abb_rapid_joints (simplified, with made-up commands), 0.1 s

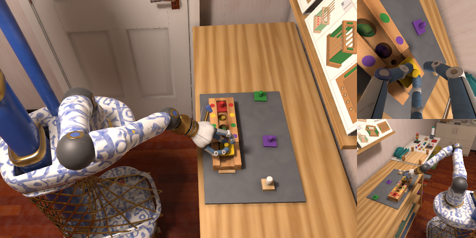R joints 97 62 79 135 -136 43 149, 509 -238 96, 73 -23 -64, 4 -92 38, 20, tips 0 -16 148, 20 12 146, -13 8 147. Torso joints 535. Base. Camera 203 -817 1093, 14 59 -79, 95 -31 -6
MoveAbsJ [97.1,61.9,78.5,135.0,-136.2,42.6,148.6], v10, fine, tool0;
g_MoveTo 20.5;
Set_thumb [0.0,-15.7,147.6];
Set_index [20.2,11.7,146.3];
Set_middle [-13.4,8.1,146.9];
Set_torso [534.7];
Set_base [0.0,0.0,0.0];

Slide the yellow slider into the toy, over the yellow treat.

MoveAbsJ [98.5,63.8,77.7,134.4,-136.7,39.4,147.7], v80, fine, tool0;
g_MoveTo 5.8;
Set_thumb [0.0,-11.6,145.9];
Set_index [20.2,11.9,146.3];
Set_middle [-7.9,0.9,143.2];
